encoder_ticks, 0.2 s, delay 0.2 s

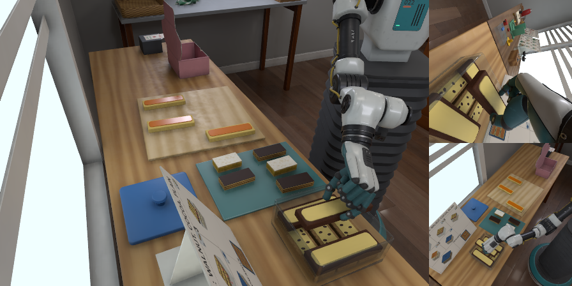R joints 42 2 72 -7 -66 -38, 675 -304 132, 24 -50 -83, 90 43 0, 29, tips 15 16 124, 15 75 126, 6 44 68, -10 41 60, -22 41 55. Torso joints 437. Base. Camera 1152 -522 647, -79 -8 -60, -10 100 -1
2522,2074,2868,1974,1299,1620,29,15,16,124,15,75,126,6,44,68,-10,41,60,-22,41,55,437,0,0,2048

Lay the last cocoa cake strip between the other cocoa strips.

2478,2079,2851,1991,1373,1616,14,15,20,124,15,71,125,6,44,68,-10,41,60,-21,41,54,437,0,0,2048
